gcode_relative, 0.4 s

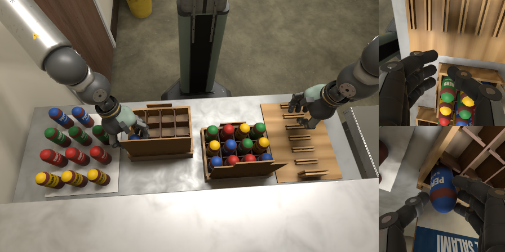R 521 -292 110, 21 19 -96, -60 80 2, 40, tips 0 -28 146, 23 23 146, 0 30 147, -23 24 146. L 500 229 172, -16 0 -99, 99 -2 -16, 15, tips 0 17 145, 23 -15 146, 0 -15 146, -23 -15 146. Base. Camera 767 -141 769, -39 4 -92, 8 100 1

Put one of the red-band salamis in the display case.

T1 G91 G1 X1.6 Y-10.1 Z36.9 A0.0 B0.0 C0.0 S49.8
T1 M100 (thumb) 0.0 -4.2 -1.0
T1 M100 (index) 0.0 5.6 1.1
T1 M100 (middle) 0.0 0.5 -0.6
T1 M100 (ring) 0.0 5.6 0.0
T2 G91 G1 X0.0 Y0.0 Z0.0 A0.0 B0.0 C0.0 S15.0
